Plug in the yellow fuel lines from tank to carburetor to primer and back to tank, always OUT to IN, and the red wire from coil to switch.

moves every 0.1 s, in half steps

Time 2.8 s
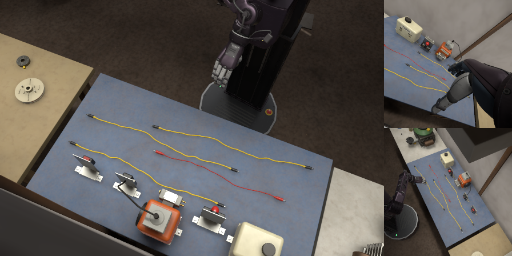C566 R540710395500600500446500416080t513490603i518589604m503590605r489590602l476588586e512654469

R502500500
Rm500499500
Ri498500500m500484499r500491501l500498501
Ri496500500m500463488r500464495l502480506
Ri496500500m501452468r502446473l505455497
Ri497500500m502463463r502455456l506448474
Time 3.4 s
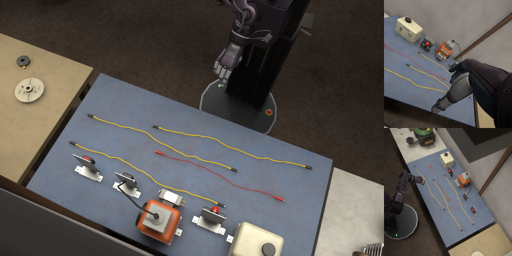C566 R540710395500600500446500416065t513490603i514589604m504546586r490544589l479556590e512654469

Rm502483472l504465460
Rr501496480
Rm500498494l500499487
Rm500500496r500500498l501500498
Rr500501496l500501497 B500499503
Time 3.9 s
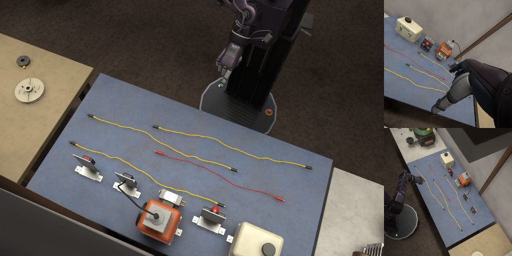C566 R540710395500600500446500416060t513489603i513589604m505536564r492533559l482532553e512654469

Rr500500498l501500498 B500495509
Rr500500498 B501489519
Rr500500499l500500499 B502484528
B502480537
B502475546
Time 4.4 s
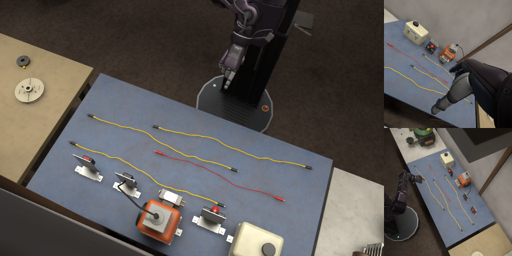C566 R543710394500600500455500411061t513489603i513589604m505537563r492534556l482533550e508654465

B503471553
B504467561
B504464567
B505461572
B505458576
